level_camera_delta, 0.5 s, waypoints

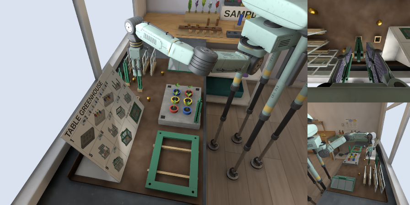R -98 597 881, 0 100 0, -19 0 -98, 40. Base. Camera 750, -2 69 72, 100 2 0

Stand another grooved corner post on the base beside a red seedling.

R500514500500500500460 B500500500
